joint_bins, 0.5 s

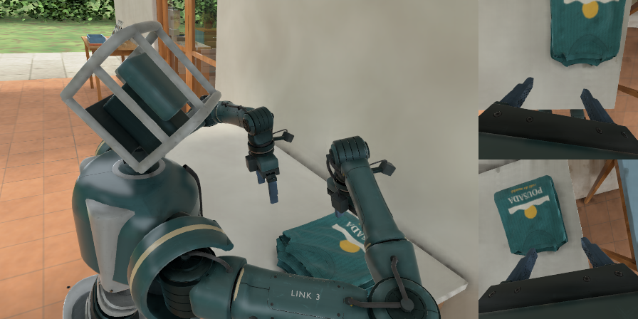R joints 97 47 -70 111 -95 102 63, 468 -191 294, 35 1 -94, -1 -100 -1, 86. L joints 103 26 -77 115 96 -100 77, 381 47 274, 21 -4 -98, -22 -98 -1, 93. Torso joints 366. Base. Camera -84 -600 757, 44 78 -45, 88 -47 6

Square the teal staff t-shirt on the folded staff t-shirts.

116 138 130 142 122 112 163 185 126 123 118 135 109 129 105 185 128 128 128 128
